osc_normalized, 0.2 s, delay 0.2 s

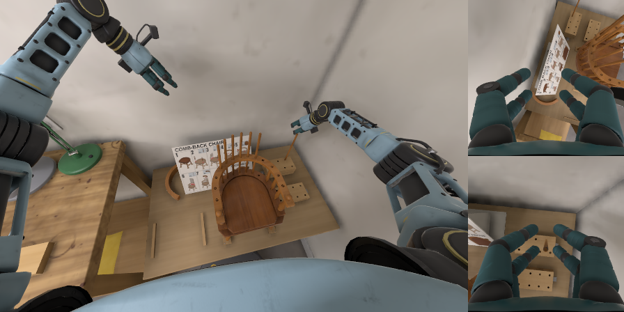R 652 -412 329, 47 9 -88, 19 -98 0, 20, tips 19 -18 131, 19 18 131, -19 18 131, -19 -18 131. L 646 140 616, 17 -45 -88, -93 -37 0, 42, tips 18 29 131, 19 -29 131, -19 -29 131, -19 29 131. Base. Head -8 54. Camera 127 -11 895, 57 -8 -81, -14 -99 0

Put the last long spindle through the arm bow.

[-0.003, 0.002, -0.058, 0.003, 0.015, -0.014, 0.64, 0.000, 0.000, 0.000, 0.000, 0.000, 0.000, 0.000, 0.000, 0.000, 0.000, 0.000, 0.000, 0.000, 0.000, 0.000, 0.000, 0.000, 0.000, 0.25, 0.000, 0.000, 0.000, 0.000, 0.000, 0.000, 0.000, 0.000, 0.000, 0.000, 0.000, 0.000, 0.000, 0.000, 0.000, 0.000, 0.000]
